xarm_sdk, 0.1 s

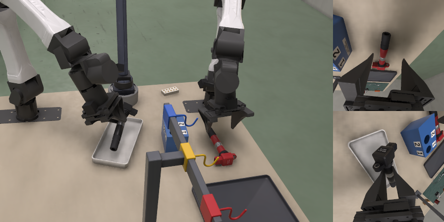R 202 -26 76, 18 43 -89, 42 78 46, 21. L 237 260 52, 32 8 -94, -6 100 7, 75. Camera 980 -92 685, -78 20 -59, 19 98 7
right.set_servo_cartesian([202.3, -26.1, 76.2, 152.5, -2.2, 153.2])
right.set_gripper_position(239)
left.set_servo_cartesian([237.4, 260.2, 52.0, 175.9, 18.8, -178.2])
left.set_gripper_position(848)

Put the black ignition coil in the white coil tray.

right.set_servo_cartesian([201.8, -36.0, 63.0, 151.4, 4.8, 154.2])
right.set_gripper_position(125)
left.set_servo_cartesian([237.4, 260.2, 52.0, 175.9, 18.9, -178.1])
